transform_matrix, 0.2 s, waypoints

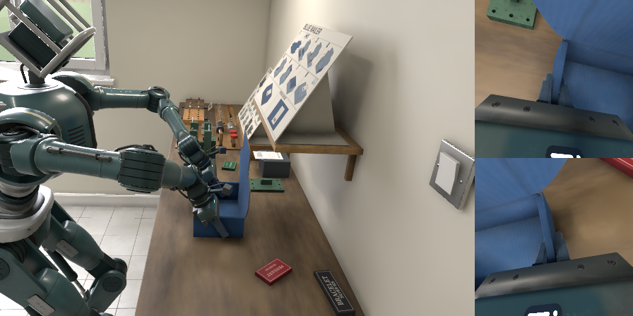R 537 -132 821, 51 -4 -86, -9 -100 -1, 10. L 557 92 831, 57 -5 -82, -9 -100 -1, 10. Base. Camera 390 -1093 1487, 16 90 -40, 99 -15 7
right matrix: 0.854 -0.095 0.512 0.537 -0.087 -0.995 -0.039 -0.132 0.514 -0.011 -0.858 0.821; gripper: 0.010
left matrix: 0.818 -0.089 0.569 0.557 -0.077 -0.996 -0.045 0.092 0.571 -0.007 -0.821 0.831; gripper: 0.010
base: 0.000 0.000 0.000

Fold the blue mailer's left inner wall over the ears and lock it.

right matrix: 0.850 -0.095 0.518 0.536 -0.088 -0.995 -0.039 -0.132 0.519 -0.013 -0.855 0.809; gripper: 0.009
left matrix: 0.824 -0.071 0.563 0.558 -0.067 -0.997 -0.028 0.095 0.563 -0.015 -0.826 0.803; gripper: 0.006
